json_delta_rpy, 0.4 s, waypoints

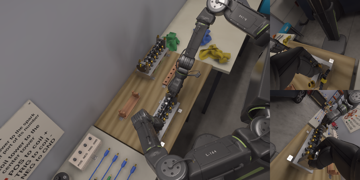R 421 -22 157, 0 -4 -100, 19 98 -4, 14, tips 13 21 105, 12 58 105, 5 36 62, -8 34 56, -18 33 50. L 437 228 156, 12 18 -98, 55 81 21, 4, tips 15 -26 105, 13 -49 106, 5 -37 53, -8 -34 48, -18 -33 44. Base. Camera 275 560 1108, 33 -45 -83, -88 -46 -10

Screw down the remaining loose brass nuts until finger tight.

{"right": {"position": {"x": 0.0, "y": -0.1, "z": 0.3}, "grip": 0.16, "thumb": {"thumb_x": -0.1, "thumb_y": 0.1, "thumb_z": 0.0}, "index": {"index_x": -0.1, "index_y": -1.0, "index_z": 0.0}, "middle": {"middle_x": -0.1, "middle_y": 0.2, "middle_z": 0.3}, "ring": {"ring_x": 0.0, "ring_y": -0.1, "ring_z": -0.3}, "little": {"little_x": 0.3, "little_y": -0.4, "little_z": -0.5}}, "left": {"position": {"x": 0.3, "y": 0.3, "z": 2.2}, "rotation": {"roll": -2.9, "pitch": 1.3, "yaw": 22.9}, "grip": 0.11, "thumb": {"thumb_x": -0.3, "thumb_y": 4.9, "thumb_z": -0.6}, "index": {"index_x": -0.6, "index_y": -6.3, "index_z": -1.0}, "middle": {"middle_x": -0.1, "middle_y": 0.6, "middle_z": 1.4}, "ring": {"ring_x": -0.2, "ring_y": 0.1, "ring_z": 1.3}, "little": {"little_x": 0.7, "little_y": 0.5, "little_z": 0.2}}, "base": {"forward": -0.2, "left": -0.2, "turn_left": 0.0}}
